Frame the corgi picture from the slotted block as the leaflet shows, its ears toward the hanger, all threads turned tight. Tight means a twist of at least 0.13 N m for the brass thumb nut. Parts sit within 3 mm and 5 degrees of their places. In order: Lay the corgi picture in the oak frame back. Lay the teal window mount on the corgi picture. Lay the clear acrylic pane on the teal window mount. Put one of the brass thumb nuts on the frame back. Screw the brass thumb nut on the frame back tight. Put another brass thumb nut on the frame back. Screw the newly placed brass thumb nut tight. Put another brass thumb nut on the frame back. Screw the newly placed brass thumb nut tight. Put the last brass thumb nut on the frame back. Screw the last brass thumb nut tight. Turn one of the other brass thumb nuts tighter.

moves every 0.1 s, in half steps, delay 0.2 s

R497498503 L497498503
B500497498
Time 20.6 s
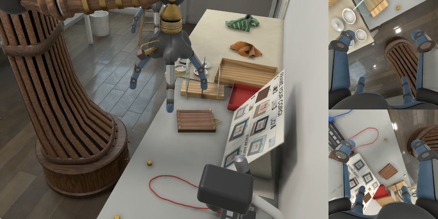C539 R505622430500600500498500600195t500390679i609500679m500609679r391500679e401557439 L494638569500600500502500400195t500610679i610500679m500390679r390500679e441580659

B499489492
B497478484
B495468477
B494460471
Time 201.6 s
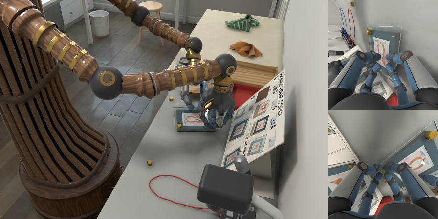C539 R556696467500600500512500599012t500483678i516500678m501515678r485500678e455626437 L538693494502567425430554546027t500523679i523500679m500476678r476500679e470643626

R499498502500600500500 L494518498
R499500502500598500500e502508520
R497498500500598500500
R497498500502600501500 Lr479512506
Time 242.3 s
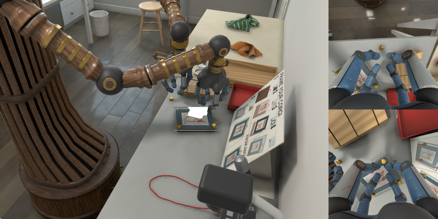C539 R552686491501599514524513404029t500476679i524500679m500524679r476500678e452641463 L518689520500600501464499593034t500527679i526500679m500473679r474500679e495605620

R478500470525428479500
R478498470525430476500 L497498500498500499500
R480498471524432473500
R480500471524434471500e483502461
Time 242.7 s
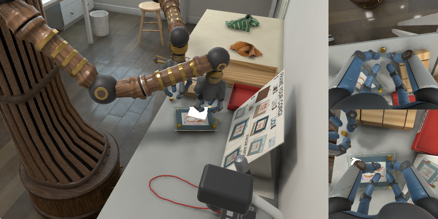C539 R548686486500595532573522435029t500476679i524500679m500524679r476500678e447644454 L518693519500600501468499595034t500527679i526500679m500473679r474500679e495607619

R481500469524434468500
R478500470525436463500
R480498471524438461500
R480498471524440458500
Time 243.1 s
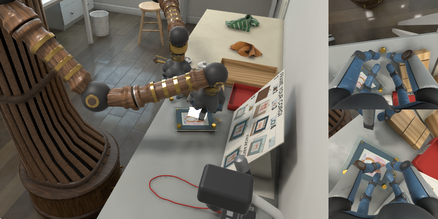C539 R544686479500586551599506489029t500476679i524500679m500524679r476500678e440647445 L518693519501600500469500595034t500527679i526500679m500473679r474500679e495607619

R480500471524442458500
R480502474521448458500
R482500478520454460500
R484508482516462464500
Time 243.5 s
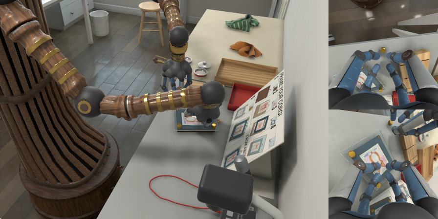C539 R540686474500577564594478527029t500476679i524500679m500524679r476500678e437648441 L518693519501600500468500595034t500527679i526500679m500473679r474500679e495607619

R489518486514472470500
R493530492507484482500
R497532497502494494500
R497520500
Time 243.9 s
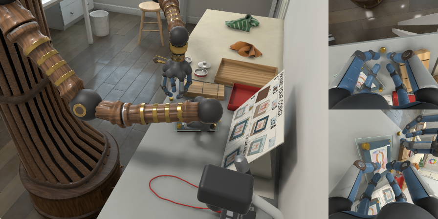C539 R537688469500567574571448547029t500476679i524500679m500524679r476500678e435648438 L518693519501600500468500595034t500527679i526500679m500473679r474500679e495607619

hold
hold
hold
hold
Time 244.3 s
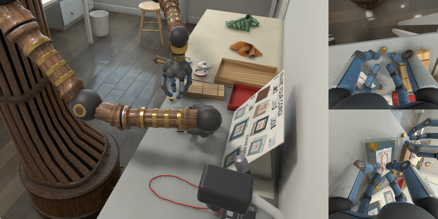C539 R537692469499567575570447548029t500476679i524500679m500524679r476500678e435649438 L518693519501600500468500595034t500527679i526500679m500473679r474500679e495607619

R499498502
R499498504
hold
hold
hold
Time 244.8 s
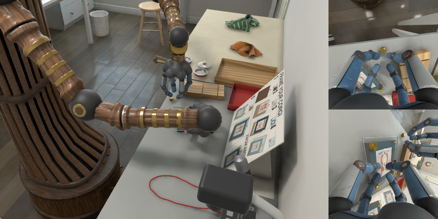C539 R537692469499567574570447548029t500476679i524500679m500524679r476500678e435649438 L518693519501600500468500595034t500527679i526500679m500473679r474500679e495607619

L487506507t500498500i499500500m500501500r501500500
L474516513
L473524514
L480528509499500502500m500501500
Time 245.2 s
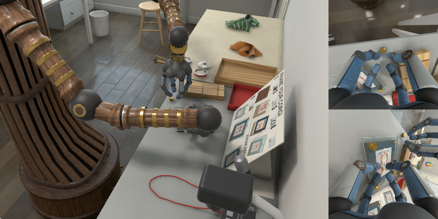C539 R537692469500567574570447548029t500476679i524500679m500524679r476500678e435649438 L516694519501600500468500595033t500526679i526500679m500474679r474500679e494609621

L488530506
R499498502 L495528503t500496500i497500500m500502500r504500500e497510495
L497516500500498500500t500494500i495500500m500505500r506500500
Lt500494500i495500500r506500500
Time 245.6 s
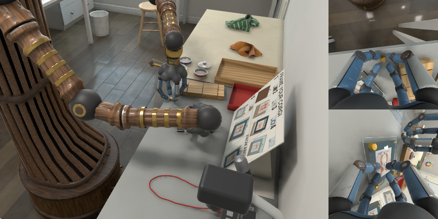C539 R537692470500567574570447548029t500476679i524500679m500524679r476500678e435649438 L512700521500600500468500595031t500525679i526500679m500475679r475500679e492612622

Lt500494500i494500500m500505500r506500500
L499500502t500494500i494500500m500505500r506500500
Lt500494500i494500500m500505500r506500500
Lt500499499i494500499m500501499
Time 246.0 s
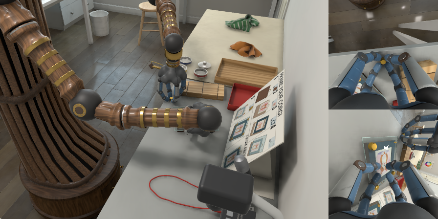C539 R537692470500567574570447548029t500476679i524500679m500524679r476500678e435648438 L512701521500600500468500595018t500517679i519500679m500480679r482500679e492612622

Lt500496497i495500497m500505497r505500497
L497498500500502500500t500493496i491500494m500510495r510499494
L497480500t500491495i487500492m500513493r513499492
L498456499500496500500
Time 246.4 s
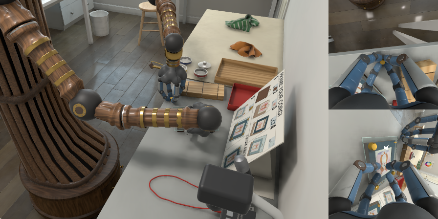C539 R537692470500567574570447548029t500476679i524500679m500524679r476500678e435648438 L513701521500600500468500595014t500515679i517500680m500481679r484501680e492612622

L501442493500474500500
L503444484500450500500e507494485
L506464474500430500500m500512494e504508473
L506482467500418500500e499522463
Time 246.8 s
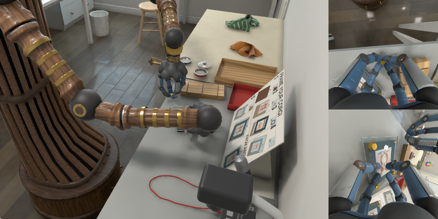C539 R537692470499567574570447548029t500476679i524500679m500524679r476500678e435648438 L513694520500600500461500592013t500514679i517500679m500482679r485500679e493610622

L506490467500412500500e494530459
L508490468500412500500e493528461
L505490468500412500500e493528461
L505490468500412500500e492528460
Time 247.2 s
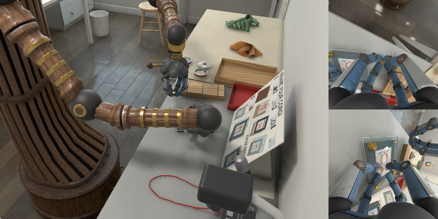C539 R537692469500567574570447548029t500476679i524500679m500524679r476500678e435648438 L515688513500600500412500547013t500514679i517500679m500482679r485500679e492615614

L506490467500412497500e492526460
L505490468500412497500e492524460
L506490471500418497500e492522462
L504490473498426499500e492520462
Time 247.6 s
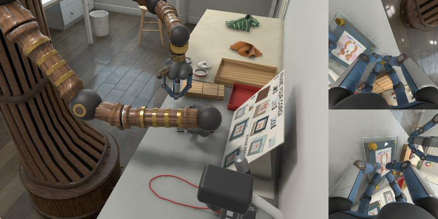C539 R537692470500567574570447548029t500476679i524500679m500524679r476500678e435649438 L517686505500600500402500482013t500514678i517500679m500482679r485500679e491621605

L506490477500432500500e494516467
L504492480500440500500e494514469
L504494483500450497500e493510474
L501496486500458497500e493508477
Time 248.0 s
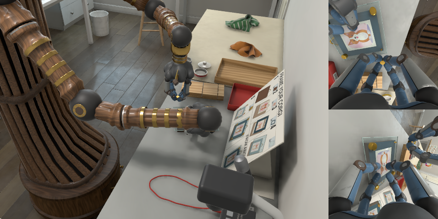C539 R537692470500567574570447548029t500476679i524500679m500524679r476500678e435649438 L518685500499600500422500437013t500514678i517500679m500482679r485500679e489624600

L499502489498466499500e495508481
L501506493498476499500
L501502498500488500500
hold
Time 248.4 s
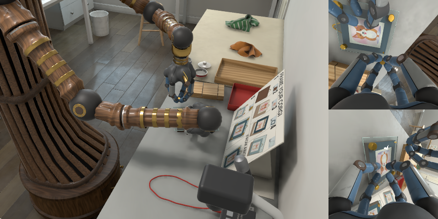C539 R537692469500567574570447548029t500476679i524500679m500524679r476500678e435649438 L519685496500600500449500414013t500514678i517500679m500482679r485500679e488627595

L497498500
hold
L499500502498498499500
L497506503498486499500t500493496i488499493m499513493
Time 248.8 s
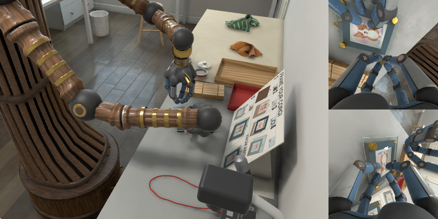C539 R537692469500567574570447548029t500476679i524500679m500524679r476500678e435649438 L519685496500600500452500412013t500514678i517500679m500482679r485500679e488627594

L496514502500474500500
L497518500500468500500
L497518500501466498500
L496516502501466498500e491514492
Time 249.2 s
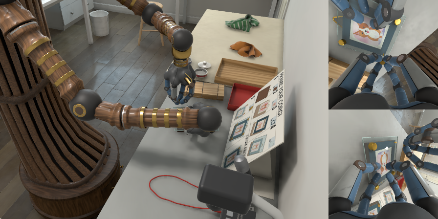C539 R537692470500567574570447548029t500476679i524500679m500524679r476500678e435649438 L519687496500600500464500407013t500514678i516499679m500482679r485500679e485630594

L496518502500468500500e491514492
L499520502498476499500e491512495
L497522500498486499500
L496520502t500494497i488500494r513498493
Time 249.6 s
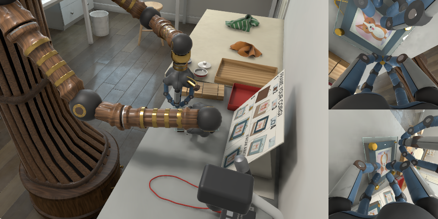C539 R537692469500567574570447548029t500476679i524500679m500524679r476500678e435649438 L519691496500600500486500401013t500514678i516499679m500482679r485500679e484633593

L497514503500506500500
L499506502501544498500
L497502503501582498500e523470506
L497502503500600500500
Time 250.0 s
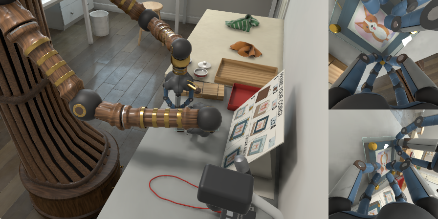C539 R537692469500567574570447548029t500476679i524500679m500524679r476500678e435648438 L518695495500600500490500400013t500514679i517500679m500482678r485500679e482635593

L499500504499604502500e526462509
L499500504499604502500
L499502504500604500500e523462506
L499500504500604500500
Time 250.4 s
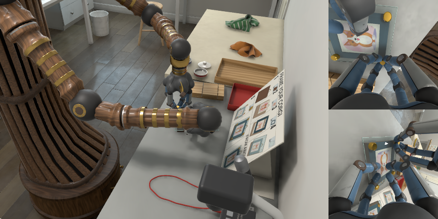C539 R537692470500567574570447548029t500476679i524500679m500524679r476500678e435649438 L518695496501600500423501436013t500514679i516499679m499482678r484501679e488626596

L499500504502604501500i488501494m501512494r513497493e522462502
L499500504502602501500
L499500504500600500500e518464500
L500500503500598500500
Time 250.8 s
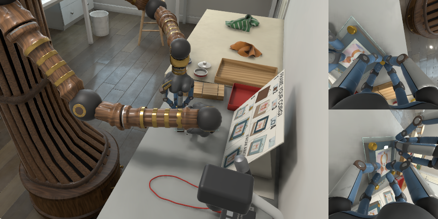C539 R537692469500567574570447548029t500476679i524500679m500524679r476500678e435649438 L518695496501600500400501499013t500514679i517499679m499482678r485500679e492620597

L500500503502598501500
L500500503502598501500e514468496
L500500503500598500500
L500500503500600500500e512470494
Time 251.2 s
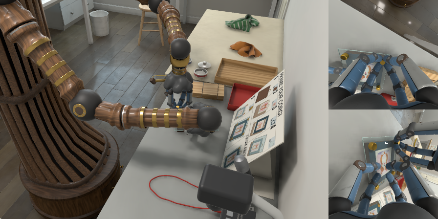C539 R537692470500567574570447548029t500476679i524500679m500524679r476500678e435649438 L518695496501600501432500573013t500514679i517500679m500482678r485500679e496611597

L500500503502598501500
L502500501502598501500e510472490
L502500501500598500500
L502500501500598500500
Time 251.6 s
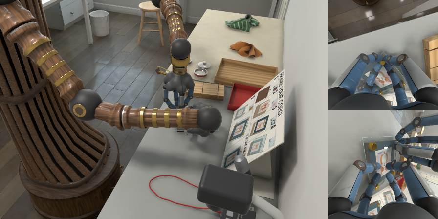C539 R537692470500567574570447548029t500476679i524500679m500524679r476500678e435649438 L519695496501600500491500600013t500514679i517500679m500482678r485500679e498606597

L499500502500596500500e508476491
L500500500500596500500
L500498500500598500500
L500498500500598500500e506482487
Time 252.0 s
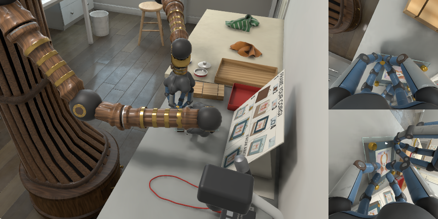C539 R537692470500567574570447548029t500476679i524500679m500524679r476500678e435649438 L519695496501600500560500580013t500514679i517500679m500482678r485500679e500600596

L499500502500598500500
L499498502500596500500e504484488
L497498500500596500500e508470481
L497498500501598498500e508466481
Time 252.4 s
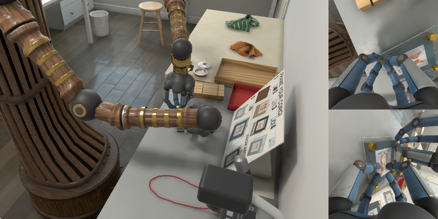C539 R537692469500567574570447548029t500476679i524500679m500524679r476500678e435649438 L519695496500600500600500509013t500514679i517500679m500482679r485500679e501595595

L497498500500598500500
L497498500500598500500e502488491
L497498500500596500500e503478490
L499498502500570500500i487500493r513499493e503478490
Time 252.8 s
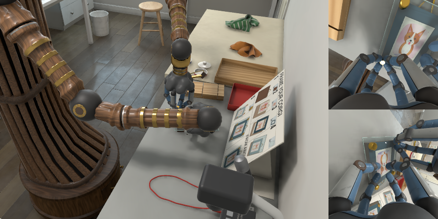C539 R537692469500567574570447548029t500476679i524500679m500524679r476500678e435649438 L519695496500600500579500439013t500514679i517500679m500482679r485500679e503589592

L499498502500532500500
hold
hold
hold
